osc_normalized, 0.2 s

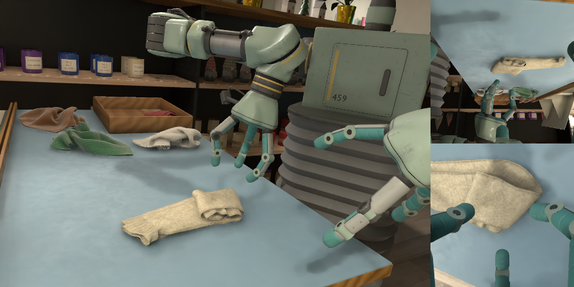R 425 -163 94, 18 -19 -97, -67 69 -26, 68, tips 0 -42 147, 36 21 147, -37 21 147. L 556 67 152, -30 -57 -77, 94 -6 -32, 142, tips 0 82 147, 71 -41 147, -71 -41 147. Base. Camera 996 91 320, -85 -45 -28, -50 86 10

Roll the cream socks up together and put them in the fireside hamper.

[-0.056, 0.033, -0.067, -0.141, -0.116, -0.029, -0.01, 0.000, -0.014, 0.000, 0.011, 0.006, 0.000, 0.000, 0.000, 0.000, 0.000, -0.004, 0.000, 0.000, 0.000, 0.000, -1.00, 0.000, 0.000, 0.000, 0.000, 0.000, 0.000, 0.000, 0.000, 0.000, 0.000, 0.000, 0.000]
